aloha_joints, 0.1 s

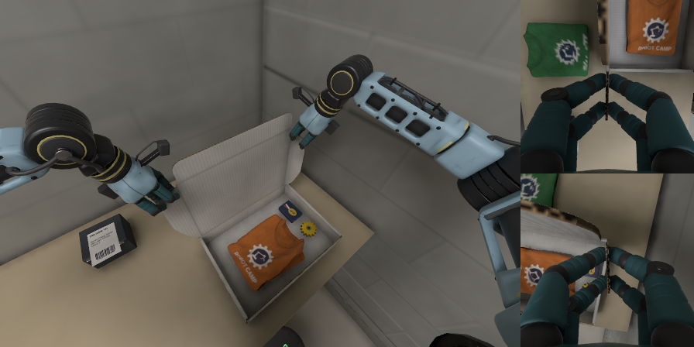R joints 79 40 -69 88 81 -81 90, 585 -142 297, 27 26 -93, 71 -70 1, 0, tips 18 -6 130, 19 6 130, -19 7 131, -19 -5 131. L joints 87 73 -78 132 -86 79 -87, 399 191 297, 18 -26 -95, -83 -56 0, 0, tips 18 6 130, 19 -6 131, -19 -7 131, -19 6 131. Torso joints 779. Base. Head -3 49. Camera 132 -4 677, 66 -3 -75, -5 -100 0
[1.516, 1.279, -1.367, 2.301, -1.502, 1.377, -1.518, 0.00, 0.018, 0.006, 0.130, 0.019, -0.006, 0.131, -0.019, -0.007, 0.131, -0.019, 0.006, 0.131, 1.385, 0.699, -1.207, 1.540, 1.406, -1.421, 1.568, 0.00, 0.018, -0.006, 0.130, 0.019, 0.006, 0.130, -0.019, 0.007, 0.131, -0.019, -0.005, 0.131, 0.779, 0.000, 0.000, 0.000, -0.052, 0.851]

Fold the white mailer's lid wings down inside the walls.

[1.518, 1.281, -1.367, 2.310, -1.510, 1.379, -1.479, 0.00, 0.018, -0.015, 0.117, 0.019, 0.027, 0.107, -0.019, 0.027, 0.106, -0.019, -0.027, 0.106, 1.385, 0.701, -1.206, 1.543, 1.405, -1.420, 1.573, 0.00, 0.019, 0.017, 0.117, 0.019, -0.024, 0.109, -0.019, -0.031, 0.099, -0.019, 0.026, 0.110, 0.779, 0.000, 0.000, 0.000, -0.053, 0.851]
